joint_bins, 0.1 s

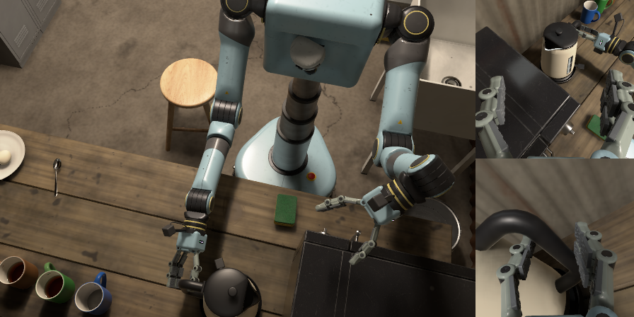R joints 40 -2 63 6 -20 -155, 809 -210 973, 98 6 -16, -4 -84 -54, 48. L joints 66 3 85 43 -103 156, 663 119 1233, 52 -63 -58, -77 -64 0, 104. Torso joints 435. Camera 952 -24 2104, -43 -11 -90, -24 97 0

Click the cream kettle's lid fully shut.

128 128 127 129 131 126 103 128 128 128 128 128 128 255 128
